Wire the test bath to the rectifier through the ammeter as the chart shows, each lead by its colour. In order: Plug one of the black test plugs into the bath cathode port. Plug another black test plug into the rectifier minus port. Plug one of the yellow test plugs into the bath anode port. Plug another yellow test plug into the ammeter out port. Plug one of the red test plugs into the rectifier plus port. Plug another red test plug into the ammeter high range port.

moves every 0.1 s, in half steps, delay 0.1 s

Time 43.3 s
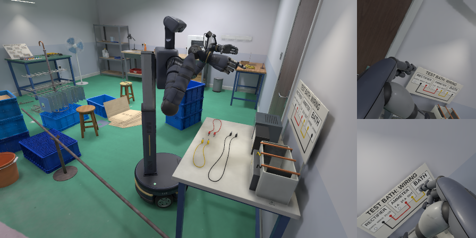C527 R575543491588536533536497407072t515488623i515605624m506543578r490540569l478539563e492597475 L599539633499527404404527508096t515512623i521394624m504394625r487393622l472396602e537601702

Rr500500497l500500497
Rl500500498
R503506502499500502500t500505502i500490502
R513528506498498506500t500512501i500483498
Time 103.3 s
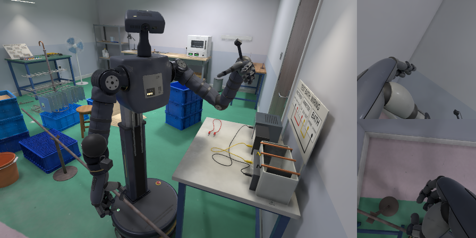C527 R461638356560578520450556434011t517529606i517565608m507543574r490541566l479539560e414635419 L552539424424526441447528580096t515512623i521394624m504394625r487393622l472396602e568602516

B499502515
R496500499
L498500499
hold
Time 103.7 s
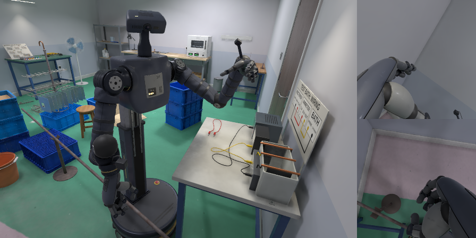C527 R466638357559578522452556432011t517529606i517565608m507543574r490541566l479539560e416635418 L555539427426526438444528578096t515512623i521394624m504394625r487393622l472396602e567602519

hold
hold
hold
B500500500
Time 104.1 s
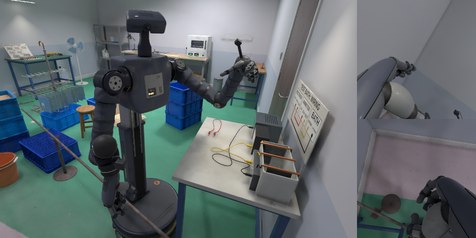C527 R465638356559578522452556432011t517529606i517565608m507543574r490541566l479539560e416635418 L555539427426527438444528578096t515512623i521394624m504394625r487393622l472396602e567602519

Li499500500m500505500r500501500
Li497500500m500529496r500518501l500505503
Li495500500m501554477r501547490l503533506
Li495500500m502553460r502563461l507560489
